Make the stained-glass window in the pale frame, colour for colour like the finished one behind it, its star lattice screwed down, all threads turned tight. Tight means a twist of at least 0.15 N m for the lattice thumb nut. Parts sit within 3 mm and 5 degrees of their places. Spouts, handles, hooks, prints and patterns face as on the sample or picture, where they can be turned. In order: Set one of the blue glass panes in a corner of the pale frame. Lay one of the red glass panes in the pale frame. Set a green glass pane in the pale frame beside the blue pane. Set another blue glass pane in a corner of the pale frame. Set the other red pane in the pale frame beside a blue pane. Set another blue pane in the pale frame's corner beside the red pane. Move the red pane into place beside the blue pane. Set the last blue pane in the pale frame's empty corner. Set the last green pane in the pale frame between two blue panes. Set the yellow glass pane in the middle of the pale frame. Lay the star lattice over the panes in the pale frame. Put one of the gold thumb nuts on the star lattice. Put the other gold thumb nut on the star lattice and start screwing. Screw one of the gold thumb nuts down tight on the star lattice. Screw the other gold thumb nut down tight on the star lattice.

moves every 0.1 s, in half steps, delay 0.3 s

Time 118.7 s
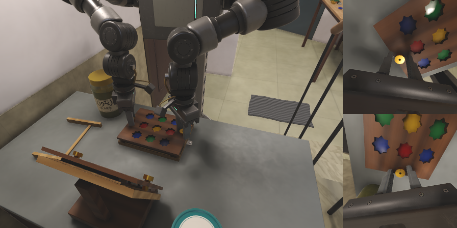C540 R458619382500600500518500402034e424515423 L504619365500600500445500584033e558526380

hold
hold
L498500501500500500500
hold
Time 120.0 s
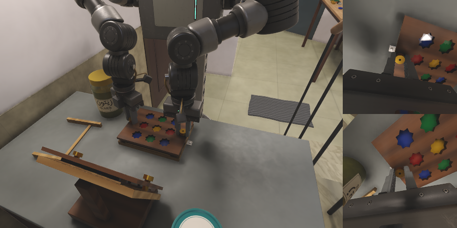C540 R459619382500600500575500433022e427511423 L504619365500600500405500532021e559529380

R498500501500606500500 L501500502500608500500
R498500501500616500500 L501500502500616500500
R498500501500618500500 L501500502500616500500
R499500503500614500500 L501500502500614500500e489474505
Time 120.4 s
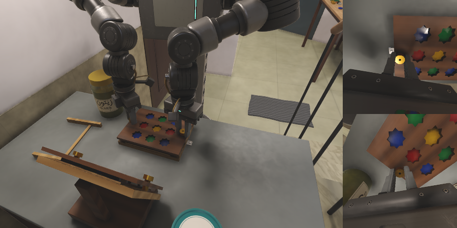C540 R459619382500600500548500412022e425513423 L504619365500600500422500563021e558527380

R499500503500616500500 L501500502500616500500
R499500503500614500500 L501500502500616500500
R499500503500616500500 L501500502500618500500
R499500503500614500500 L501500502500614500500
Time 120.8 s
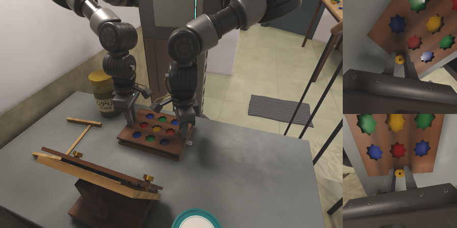C540 R459619382500600500469500405022e422519422 L504619364500600500492500600021e557522381

R499500503500592500500 L501500502500594500500e497492502
R499500503500564500500 L501500502500564500500
R499500503500544500500 L501500502500544500500
R499500503500538500500 L501500502500538500500
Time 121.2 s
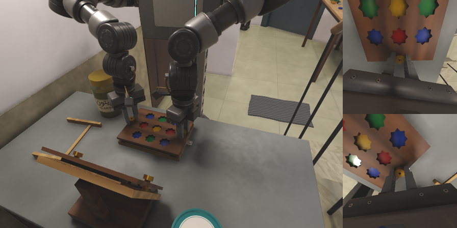C540 R459619382500600500410500456022e419524422 L504619364500600500566500575021e555518382

R499500503500536500500e498496501 L501500502500538500500
R499500503500540500500e503488501 L501500502500540500500e503508498
R499500503500562500500 L501500502500562500500
R499500503500590500500e498500501 L501500502500590500500e502504499
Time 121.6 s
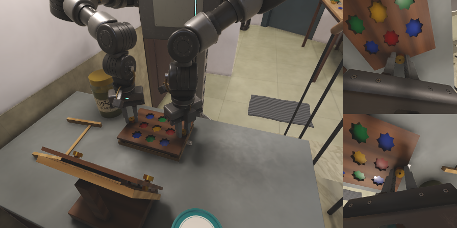C540 R458619382500600500401500486022e418527422 L504619364500600500587500550021e554517383

R499500503500608500500e500500500 L501500502500610500500
R499500503500612500500e503494501 L501500502500614500500e502502499
R499500503500592500500 L501500502500592500500
R499500503500562500500 L501500502500562500500
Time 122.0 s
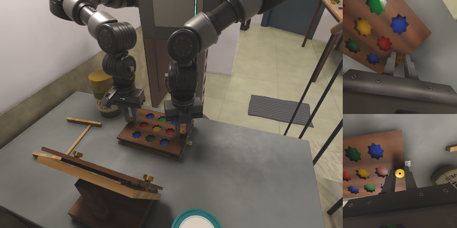C540 R458619382500600500407500536022e418527422 L504619364500600500600500502021e554517383

R499500503500544500500 L501500502500544500500e502504499
R499500503500538500500e504496499 L501500502500540500500
R499500503500536500500e504488499 L501500502500538500500e502506499
R499500503500538500500 L501500502500540500500
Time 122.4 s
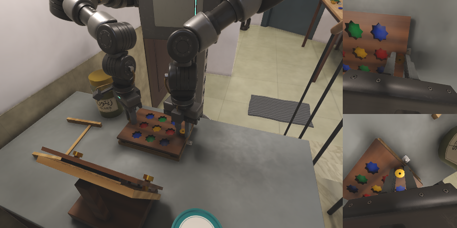C540 R458619382500600500441500581022e418527422 L504619364500600500584500446021e553516383

R499500503500562500500 L501500502500562500500e503506498
R499500503500592500500e500500500 L501500502500590500500
R499500503500608500500e503494501 L501500502500608500500e502502499
R499500503500614500500e504494499 L501500502500616500500
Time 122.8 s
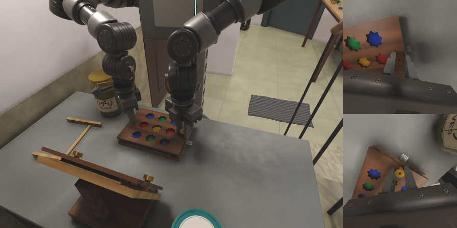C540 R458619382500600500466500594022e418526422 L504619364500600500565500424021e554517383

R501500502500616500500e500502500 L501500502500618500500e502504499
R501500502500616500500e500502500 L501500502500616500500
R501500502500616500500e500504500 L501500502500616500500e503506498
R499500503500616500500e502504499 L501500502500616500500
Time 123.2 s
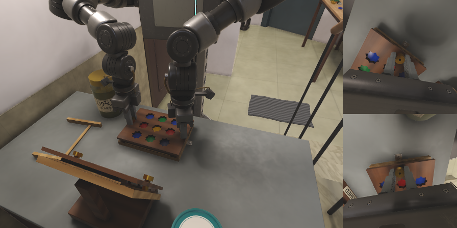C540 R458619382500600500539500592022e418526422 L504619364500600500496500400021e553517383

R499500503500616500500 L501500502500618500500
R499500503500612500500e500502500 L501500502500614500500
R499500503500580500500 L501500502500580500500
L501500502500536500500
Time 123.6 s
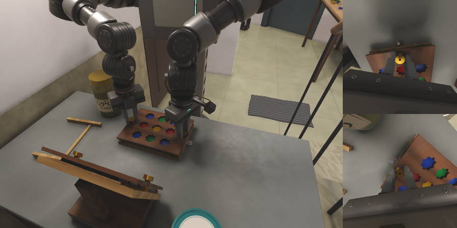C540 R458619382500600500594500535022e418527422 L504619365500600500425500434021e553516383

R499500503501508502500
hold
hold
R499500503500498500512 L501500502500498500512
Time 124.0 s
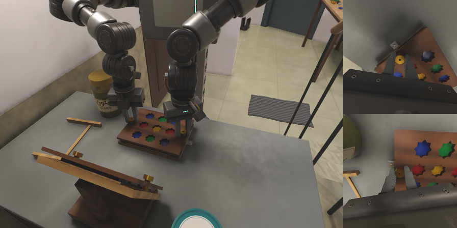C540 R458619382500600500600500490022e418527422 L504619365500600500403500475021e551513384

hold
hold
R502500499501500502500
R502500499501484502500 L499500498500484500500
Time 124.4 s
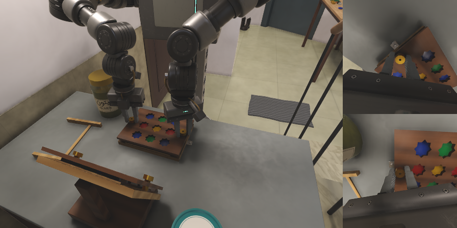C540 R458619382500600500599499490032e417527422 L504619365500600500403500475033e551513384

R500500500500442500500e507480500 L499500498500442500500
R500500500500404500500 L500500500500404500500
R500498500500386500500 L501498502500386500500
R501500502500384500500 L501500502500384500500
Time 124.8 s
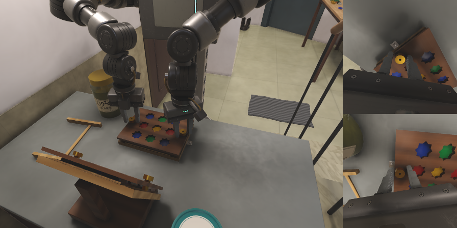C540 R459619382500600500600500498034e418527422 L504619365500600500406500467033e551513384

R500500500500384500500e516470501 L500500500500384500500
R500500500500384500500 L500500500500382500500
R499498498500386500500 L500500500500384500500
R500498500500384500500 L500500500500382500500
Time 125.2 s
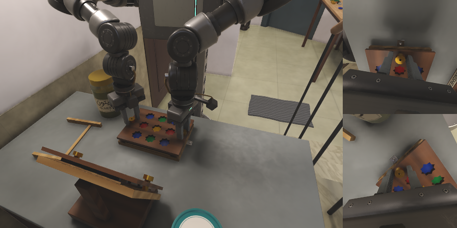C540 R458619382500600500572500569034e420522422 L504619365500600500456500410033e554518382

R500500500500384500500 L498500501500384500500
R500500500500384500500e504496499 L500500500500384500500
R500500500500384500500 L500500500499384498500e502506499
R501500502502386499500e497504499 L500500500499384498500e498500501
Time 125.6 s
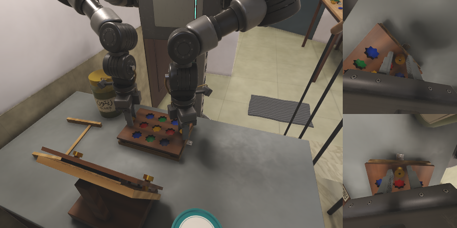C540 R458619382500600500501500600034e423517422 L504619365500600501536501407033e557524381

R500498500500384500500 L498500501500384500500e498494501
R498500501500384500500e496502501 L500500500500384500500
R500500500500386500500e497502499 L500498500500386500500e500498500
R500500500500386500500e499502498 L500500500500384500500e501498502
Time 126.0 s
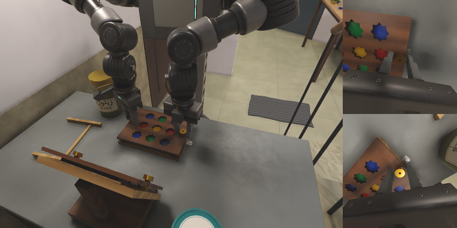C540 R459619382500600501428500569034e424515422 L504619365500600500592500462033e558527380

R500500500500384500500e500500500 L500500500500382500500
R501498502500384500500e497504499 L500500500500384500500e500502500
R501500502500384500500 L500500500500384500500e500500500
R500500500500384500500e500500500 L501500502500384500500e497494502
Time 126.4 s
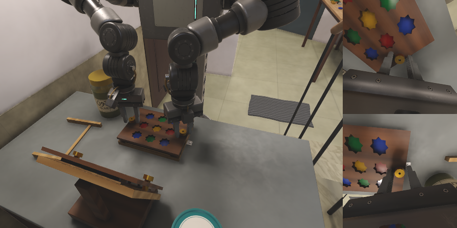C540 R458619382500600500400500496034e424515422 L504619365500600500591500540033e558526380

R500500500500386500500e498502501 L499500503500384500500e499500498
R500500500500384500500e497504499 L500498500500384500500e498496501
R500500500500384500500e500500500 L499500498500384500500e500502500
R500500500500384500500e500498500 L500500500500384500500e498498501
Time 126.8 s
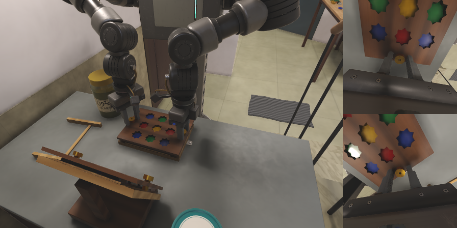C540 R458619382500600500434500425034e424515422 L504619365500600500533500594033e558527380

R500498500502384499500e500500500 L501500502500384500500
R500498500502384499500 L500498500500384500500e500498500
R500500500500386500500 L500500500500384500500
R500500500500402500500 L500500500500402500500e502506499
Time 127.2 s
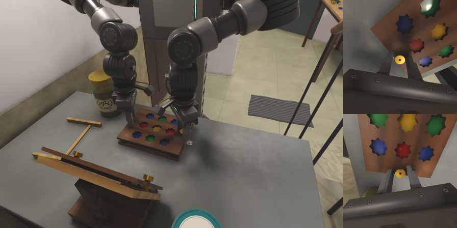C540 R458619382500600500499500400034e424515422 L504619365500600500464500593033e558527380

R500500500500444500500 L501500502500442500500
hold
R498500501500498500500
hold
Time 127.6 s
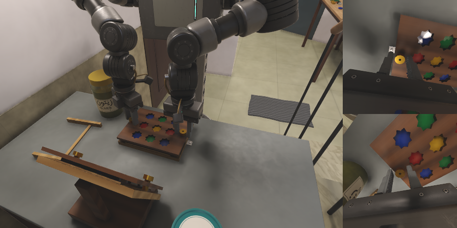C540 R458619382500600500573500432034e426512423 L504619365500600500407500536033e558528380

R500500500500500500466 L500500500501500502467
hold
L500500500500500500500
hold
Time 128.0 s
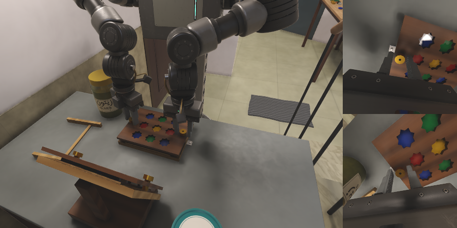C540 R458619382500600500575500434034e427512423 L504619365500600500405500533033e558528380

hold
hold
R498500501500504500500 L501500502499504498500
R498500501500536500500 L501500502499538498500
R498500501500580500500 L500500500499580498500
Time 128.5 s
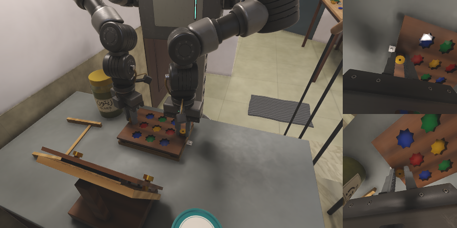C540 R458619382500600500575500434021e427512423 L504619365500600500405500532020e559528380

R498500501500606500500 L500500500500608500500e491476504
R498500501500616500500 L500500500500616500500
R499500503500616500500 L501500502500616500500
R499500503500618500500 L501500502500616500500e487472506
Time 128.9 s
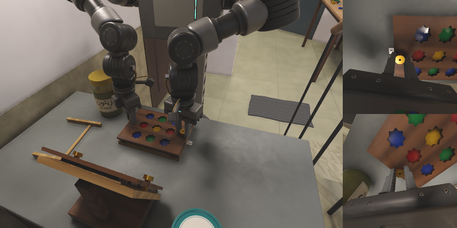C540 R459619382500600500548500412021e425514422 L504619365500600500423500563020e558527380

R499500503500614500500 L501500502500616500500
R499500503500616500500 L501500502500618500500
R499500503500614500500 L501500502500616500500
R499500503500616500500 L501500502500616500500e495488503
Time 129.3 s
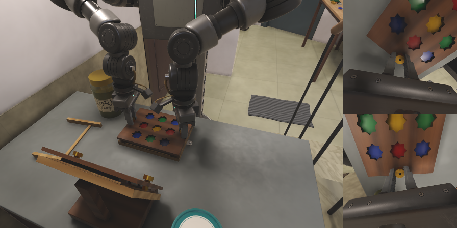C540 R459619382500600500469500405021e421519422 L504619365500600500493500600020e556522381

R499500503501618502500e494520499 L501500502500618500500e498496501
R499500503501618502500e497510499 L501500502500618500500e500500500
R499500503500616500500e500500500 L501500502500616500500
R499500503500616500500e500500500 L499500503500618500500e500500500
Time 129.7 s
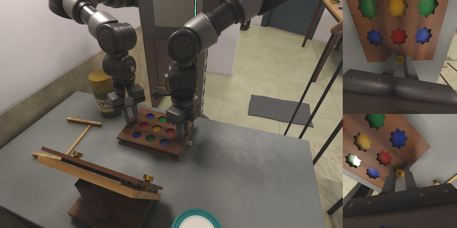C540 R459619382500600500410500456021e419525422 L504619364500600500568500574020e554517382

R499500503500616500500e503498501 L499500503500618500500e505508497
R499500503500614500500 L501500502500616500500
R499500503500616500500e502500499 L501500502500616500500e500500500
R499500503500616500500e500502500 L501500502500616500500
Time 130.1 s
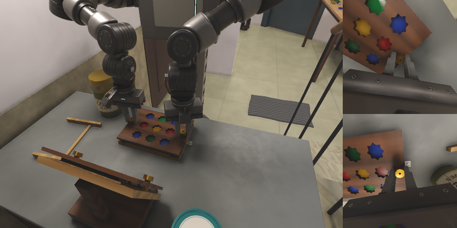C540 R458619382500600500407500536021e418526422 L504619364500600500600500501020e553517383

R499500503500616500500e503494501 L501500502500616500500e502504499
R499500503500616500500 L501500502500616500500e503508498
R499500503500616500500e502498499 L501500502500616500500e503508498
R499500503500616500500 L501500502500618500500
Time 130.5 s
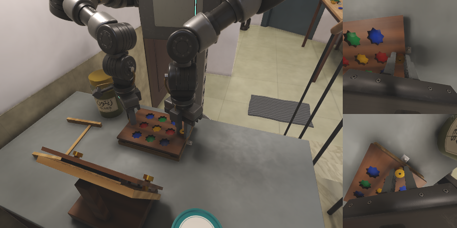C540 R458619382500600500461500592021e418527422 L504619364500600500569500428020e553517383

R499500503500616500500e502496499 L501500502500618500500e498498501
R499500503500614500500e502496499 L501500502502614499500e502506499
R499500503500592500500e503490501 L501500502502592499500
R499500503500562500500 L501500502500562500500
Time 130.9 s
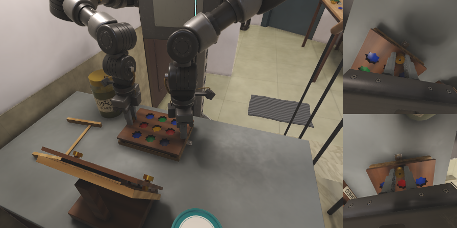C540 R458619382500600500540500592021e418527422 L504619364500600500495500400020e553517383

R499500503500544500500 L501500502500544500500
R499500503500538500500 L501500502502540499500e502504499
R499500503500538500500 L501500502500538500500e505510497
R499500503500540500500e500498500 L501500502500540500500
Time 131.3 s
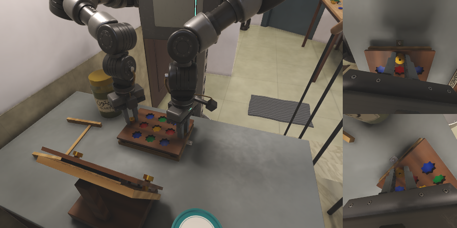C540 R458619382500600500584500555021e418526422 L504619365500600500441500419020e554517383

R499500503500562500500e504494499 L501500502500562500500
R499500503500588500500 L501500502500588500500
R499500503500572500500 L501500502500574500500
R499500503500536500500 L501500502500536500500
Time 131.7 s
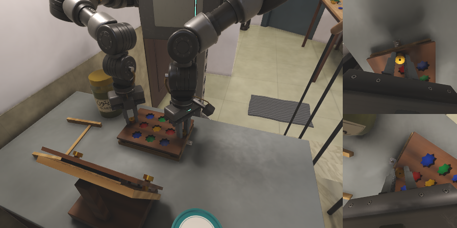C540 R458619382500600500594500533021e418527422 L504619365500600500423500436020e554517383

hold
hold
R500500500500500500500
hold
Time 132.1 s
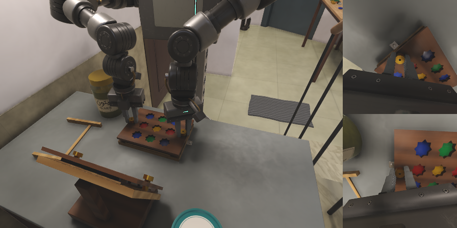C540 R458619382500600500599500489021e418529422 L504619365500600500403500476020e553514383

hold
hold
R501500502500500500512 L501500502500500500513
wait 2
R500498500
R500498500500498500500 L497500499500498500500
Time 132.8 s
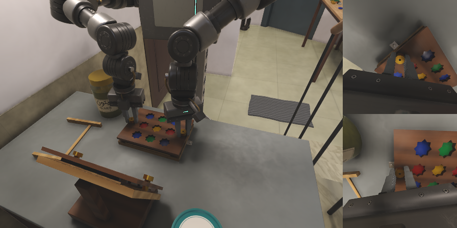C540 R458619382500600500599500488021e418529422 L504619365500600500403500476020e552514383

R500500500500470500500 L499500498500470500500
R500500500500426500500 L500500500500428500500
R500500500500396500500 L500500500500396500500
R500500500500386500500e510472500 L500500500500384500500
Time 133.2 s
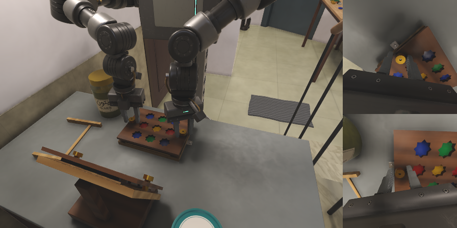C540 R459619382500600500599500489033e418529422 L504619365500600500403500476033e552515383

R500500500500384500500 L500500500500382500500
R500500500500386500500 L500500500500384500500
R501500502500386500500e516470501 L501500502502384499500
R501500502500384500500 L500500500500382500500
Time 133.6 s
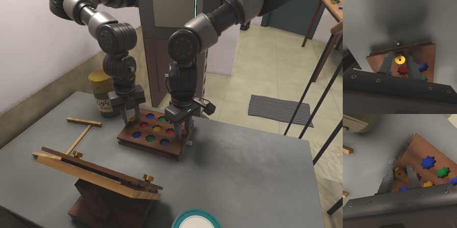C540 R459619382500600500587500549033e419525422 L504620365500600500436500424033e555519382

R498498501500384500500 L500500500500384500500
R500498500500384500500 L500498500500384500500
R500498500500384500500 L501500502500382500500e502506499
R500500500500386500500e504496499 L500500500500384500500
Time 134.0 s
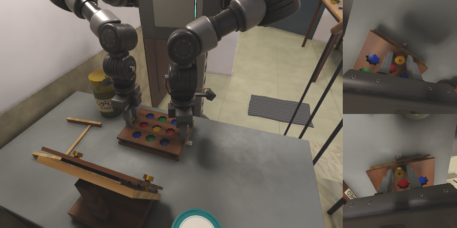C540 R459619382500600500525500597033e422519422 L504620365500600500512500401033e557525381

R500500500500386500500 L498500501500384500500e494490502
R498502501500386500500e497506499 L498500501500384500500
R500498500500384500500e500500500 L498498501500384500500e498498501
R498500501500384500500e497504499 L503500501500384500500e502504499
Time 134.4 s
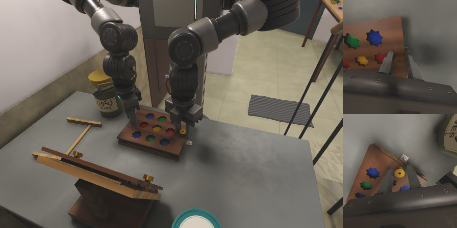C540 R459619382500600500447500585033e424515422 L504619365500600500580500441033e558527380

R502498499500384500500e500500500 L500500500500384500500e497498499
R500500500500384500500 L500500500500382500500e496500501
R500500500500384500500e500502500 L500500500500382500500e500498500
R500500500500384500500 L500498500500382500500e500500500
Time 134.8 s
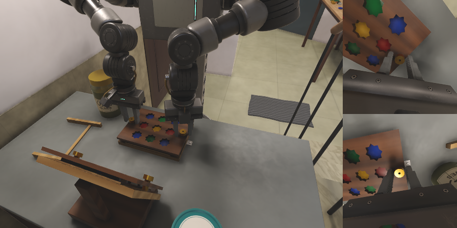C540 R458619382500600500402500521033e424516422 L504619365500600500599500517033e558527380

R501500502502384499500e497504499 L500500500500384500500e500500500
R500500500500384500500e497502499 L500500500500384500500e498500501
R500500500500384500500e496506501 L500500500500382500500e500498500
R500500500500386500500e498502501 L500498500500384500500e499500498
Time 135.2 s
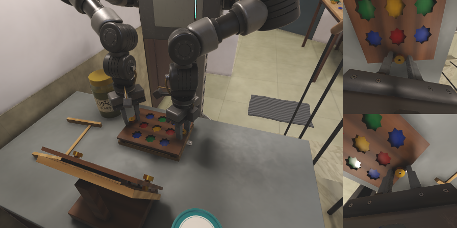C540 R458619382500600500417500444033e424515422 L504619365500600500554500584033e558527380

R500498500500386500500e498502501 L501500502500384500500e502506496
R500500500500384500500e500498500 L500500500501384502500e500500500
R500500500500384500500 L500500500501382502500
R500500500500384500500 L500500500500384500500
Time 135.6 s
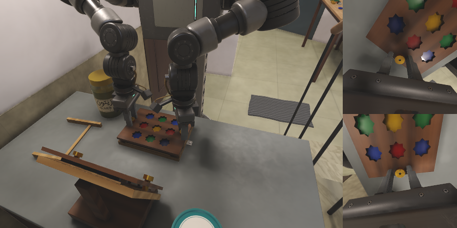C540 R458619382500600500484500401033e424516422 L504619365500600499476501597033e558527380

R500500500500412500500 L501500502500412500500e502514499
R500498500500456500500 L500500500500456500500
hold
hold
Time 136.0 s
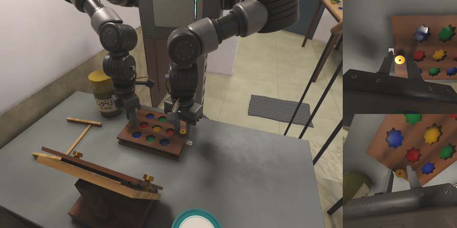C540 R458619382500600500552500414033e425514423 L504619364500600500418500558033e559529380

hold
R501500502500502500467 L500500500500500500467
hold
hold
